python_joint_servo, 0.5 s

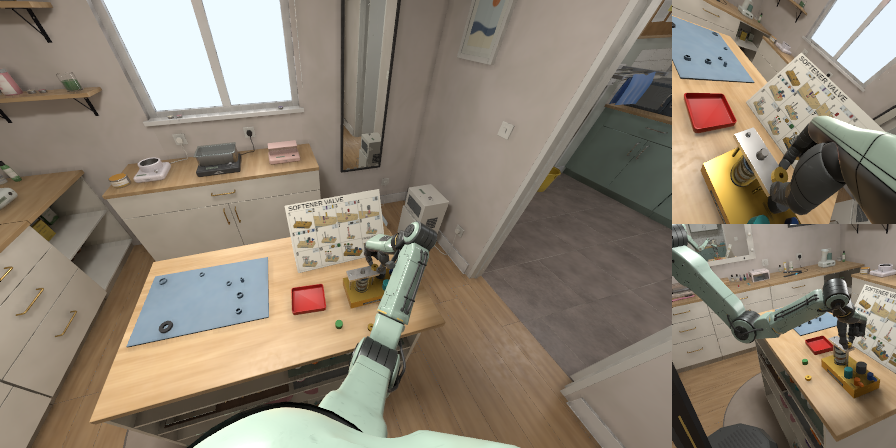R joints 60 32 86 33 -100 -56, 458 -459 161, 0 -1 -100, 99 11 0, 9, tips 20 36 148, 21 76 150, 8 53 80, -13 50 71. Torso joints 718. Camera 67 -46 860, 63 -40 -67, -54 -84 -1
arm.servo_j([1.048, 0.551, 1.502, 0.570, -1.737, -0.970])
arm.gripper.move(0.009)
arm.move_thumb(0.020, 0.036, 0.148)
arm.move_index(0.021, 0.076, 0.150)
arm.move_middle(0.008, 0.053, 0.080)
arm.move_ring(-0.013, 0.050, 0.071)
torso.move(0.718)

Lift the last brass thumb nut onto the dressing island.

arm.servo_j([1.055, 0.689, 1.261, 0.674, -1.897, -1.358])
arm.gripper.move(0.000)
arm.move_thumb(0.021, 0.047, 0.145)
arm.move_index(0.023, 0.063, 0.146)
arm.move_middle(0.008, 0.054, 0.076)
arm.move_ring(-0.013, 0.051, 0.068)
